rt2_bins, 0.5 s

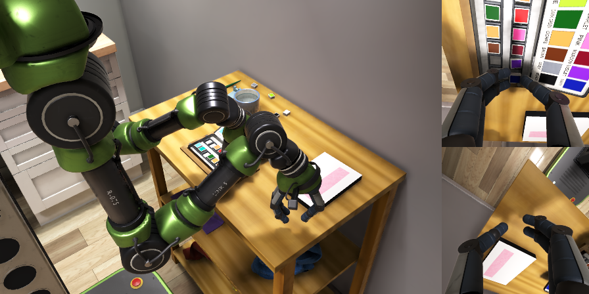R 424 -378 62, 0 0 -100, -65 76 0, 25, tips 0 -21 145, 12 21 147, -12 20 147. L 463 -138 34, 0 0 -100, 100 -3 0, 15, tips 0 16 145, 12 -16 146, -12 -15 146. Base. Camera -32 -770 771, 43 63 -65, 79 -61 -6

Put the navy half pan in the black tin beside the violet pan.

0 128 128 128 128 128 128 205 128 128 128 128 128 128 128 128 128 128 128 122 128 128 128 254 128 128 128 128 128 128 128 128 128 128 128 128
